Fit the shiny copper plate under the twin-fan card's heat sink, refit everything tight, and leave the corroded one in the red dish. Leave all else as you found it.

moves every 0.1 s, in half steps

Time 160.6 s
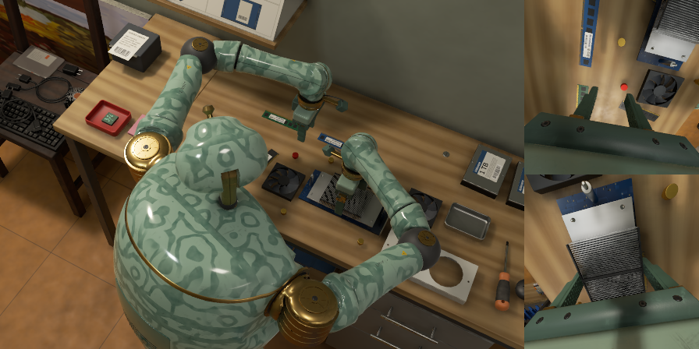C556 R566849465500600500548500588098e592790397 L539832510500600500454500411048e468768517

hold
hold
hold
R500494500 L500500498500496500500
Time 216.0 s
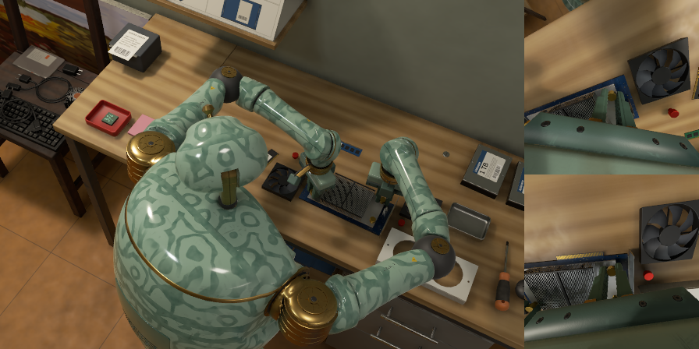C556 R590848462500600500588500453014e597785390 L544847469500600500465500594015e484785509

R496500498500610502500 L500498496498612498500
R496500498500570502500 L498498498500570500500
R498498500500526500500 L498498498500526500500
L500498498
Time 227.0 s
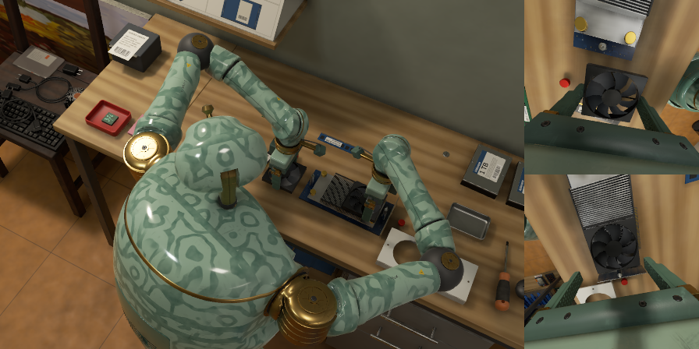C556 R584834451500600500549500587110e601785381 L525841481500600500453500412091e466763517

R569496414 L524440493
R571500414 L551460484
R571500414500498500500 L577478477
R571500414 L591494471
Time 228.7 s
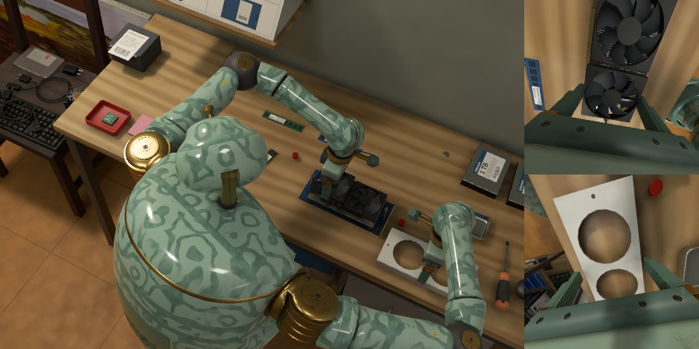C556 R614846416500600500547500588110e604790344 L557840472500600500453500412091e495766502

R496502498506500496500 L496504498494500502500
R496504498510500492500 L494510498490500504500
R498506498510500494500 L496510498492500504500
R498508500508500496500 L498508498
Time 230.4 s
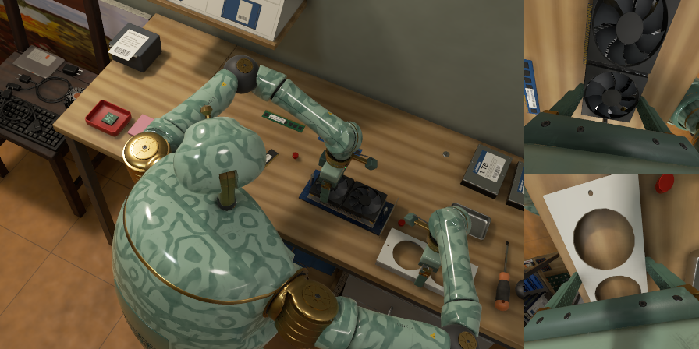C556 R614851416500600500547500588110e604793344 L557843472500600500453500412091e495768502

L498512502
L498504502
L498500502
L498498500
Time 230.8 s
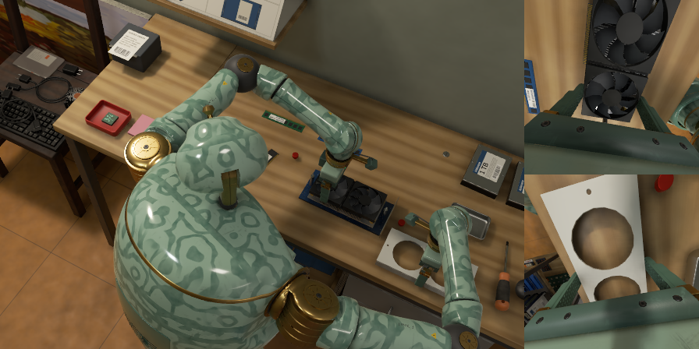C556 R614851416500600500547500588110e604793344 L557843472500600500453500412091e495768503

hold
hold
R498498500500500500492 L498498502500500500514
hold
hold
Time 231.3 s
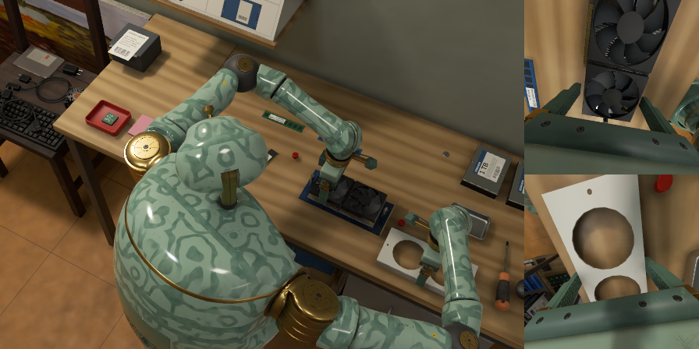C556 R614851416500600500547500588108e604793344 L556843472500600500453500412105e494768503

R500500500 L500500498
R500486500 L500490498
R498460500 L500474500
R498438498 L494460508500492500500
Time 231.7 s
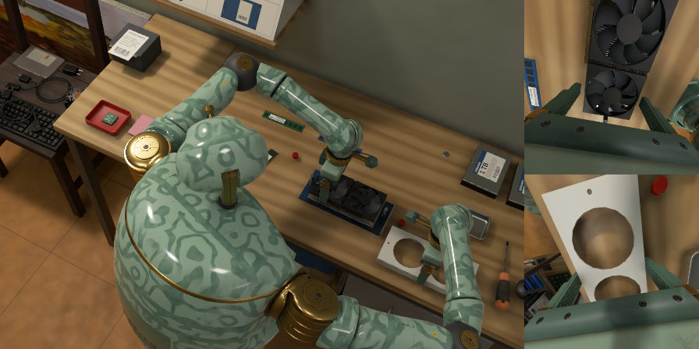C556 R614847416500600500547500588108e604791344 L557840472500600500453500412105e494766503

R498428498 L483456517500482500500
R484432507 L475462533502466500500
R457440519 L462480551500450502500
R431460532 L454494560500442502500
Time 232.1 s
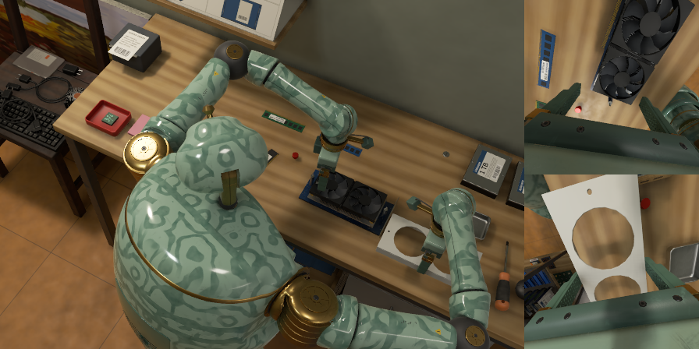C556 R610833418500600500547500588108e606784346 L551833479500600500475500403105e487759506

R408484543 L452498564500438500500
R398500546 L454498562500438500500e445476524
R396504548500502502500 L454500562500438502500
R394504548e495506574 L454504560502440502500
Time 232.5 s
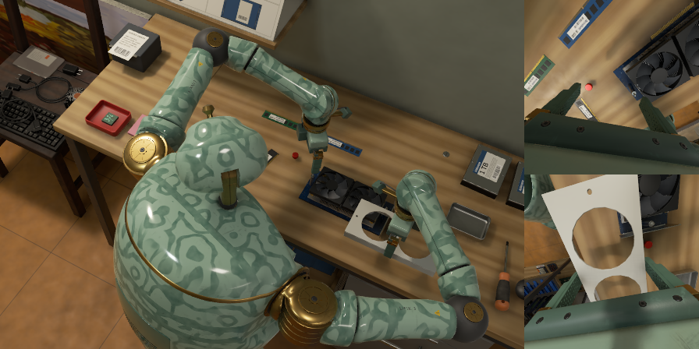C556 R589832427500600500548500588108e606783357 L541833493500600500522500403105e475755512

R394504548 L456512558502442500500
R394504548 L464528547500454500500
R396504548 L479548527500472500500
R406504543 L492554512500488500500
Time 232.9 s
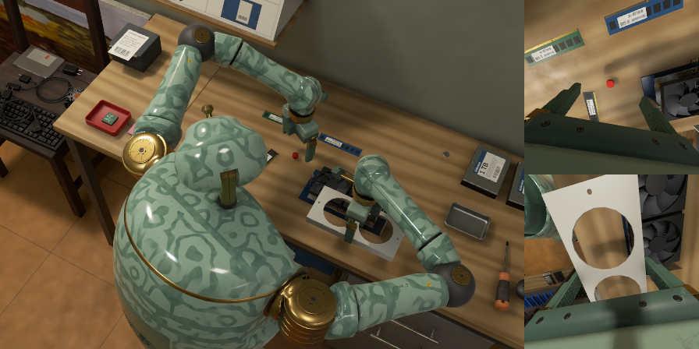C556 R566833438500600500548500588108e603783376 L533839503500600500554500416105e468757515

R425502533 L498544504
R451500522 L498528500
R478500509
hold
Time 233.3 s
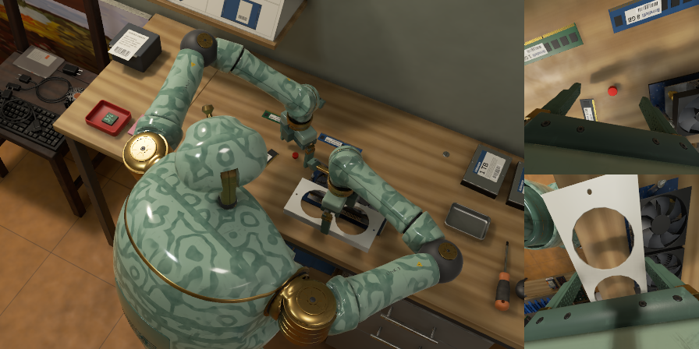C556 R554833443500600500548500588108e599782386 L533846503500600500555500417105e469761515

L500498498
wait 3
L500498498
hold
L500498498
hold
hold
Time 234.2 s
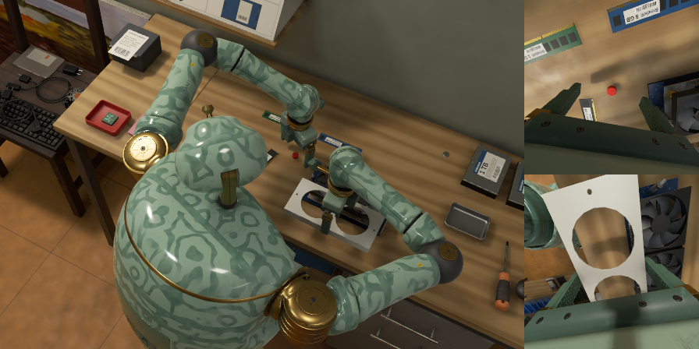C556 R555833443500600500548500588108e599782386 L533846503500600500555500416105e469761515

R513498522 L500504500500500500460
R526498547e489510522 L500510500500500500460
R540498567e483514533 L500512500500500500460
R545500578 L500512500500500500462
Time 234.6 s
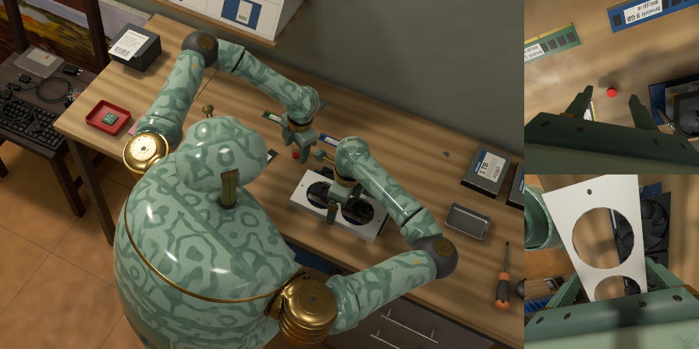C556 R560833452499600499548501588108e597784390 L533848503500600500555500416056e469762515

R543508574 L500510498
R534520557 L498510498
R519530535 L498510498
R506536512 L500508500
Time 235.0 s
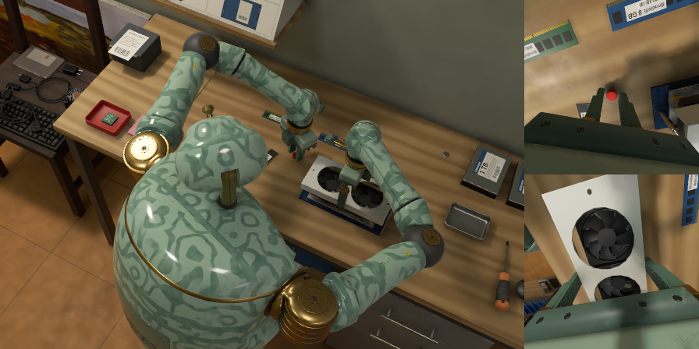C556 R567838464499600499548501588108e593787397 L533850503500600500555500416027e470763516

R500530500 L500508500
R500520498 L500506498
R500510500 L498504498
hold
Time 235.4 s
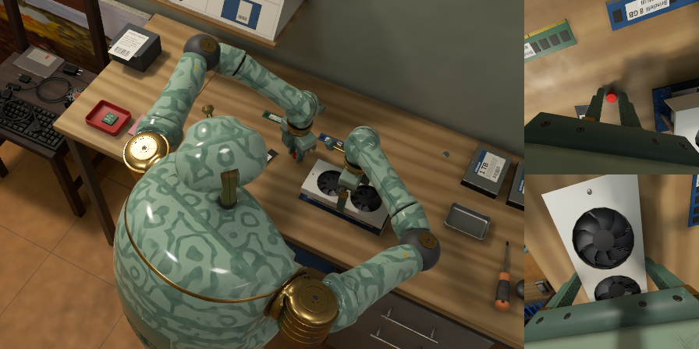C556 R567843465500600500548500588108e592791396 L533852503500600500555500416027e470764516

hold
L500498500
R498498498
R498504498
R500510500
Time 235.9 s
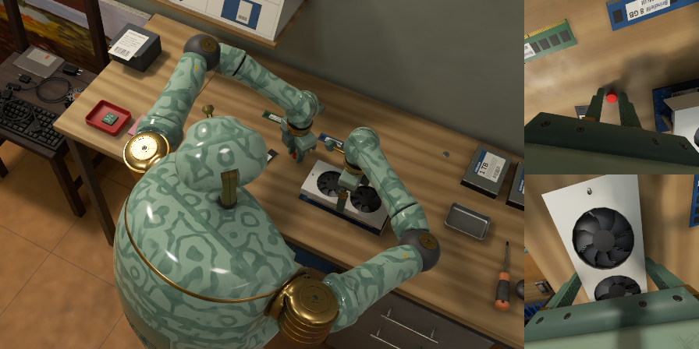C556 R567844464500600500548500588108e592791396 L533852503500600500555500416027e470764516

R500508500
hold
hold
R500498500
hold
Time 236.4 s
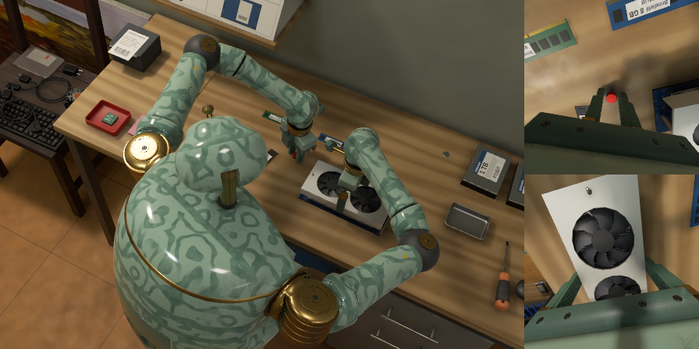C556 R567844465500600500548500587108e592791396 L533852503500600500555500416027e470764516

hold
hold
R500500500500500500510
hold
R498490498
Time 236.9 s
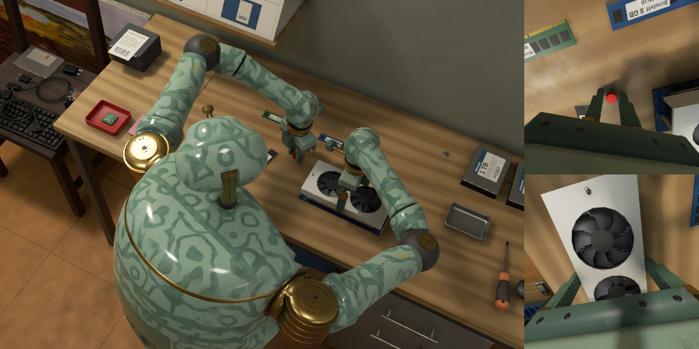C556 R567844465500600500549500587110e592791396 L533852503500600500555500416027e470764516

R500468496
R512452490500498500500
R539454477500492500500
R565466464500488500500
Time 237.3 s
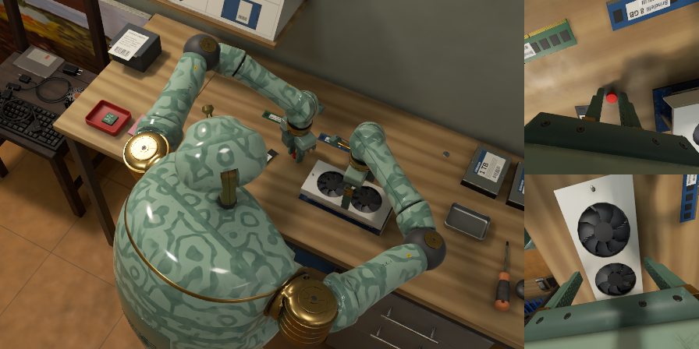C556 R571836462500600500546500589110e595786394 L533852503500600500555500416027e470764516

R584482455500486500500
R590494451500484500500
R594500451500484500500
R590512453500486498500
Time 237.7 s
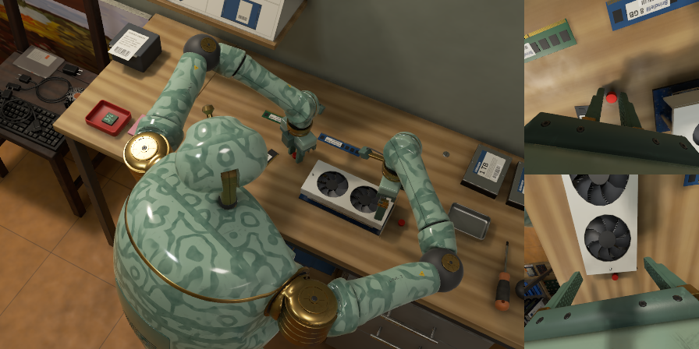C556 R590834453499600500536500593110e601786381 L533852503500600500555500416027e470764516

R571536462500488498500
R551556472500490500500
R524560487
R506548496500500498500
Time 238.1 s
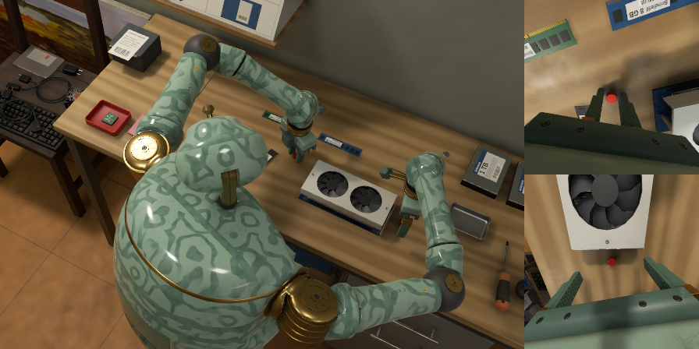C556 R602844447499600500529500596110e601793374 L533852503500600500555500416027e470764516

R498522500
hold
hold
R500512500500500500460
